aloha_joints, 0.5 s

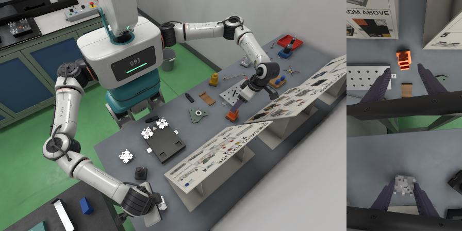R joints 82 31 -85 58 -88 81 -52, 611 -227 847, 4 16 -99, -98 21 0, 50. L joints 103 51 -103 78 -76 97 -145, 489 352 936, -17 -3 -99, 15 -99 0, 73. Torso joints 330. Base. Camera 720 -208 1630, -46 31 -83, 59 80 -2
[1.796, 0.897, -1.804, 1.364, -1.325, 1.687, -2.535, 0.57, 1.439, 0.543, -1.491, 1.004, -1.540, 1.413, -0.911, 0.39, 0.330, 0.000, 0.000, 0.000]

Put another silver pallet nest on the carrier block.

[1.796, 0.898, -1.804, 1.365, -1.325, 1.687, -2.534, 0.57, 1.480, 0.558, -1.480, 1.036, -1.529, 1.458, -0.889, 0.31, 0.330, 0.000, 0.000, 0.000]
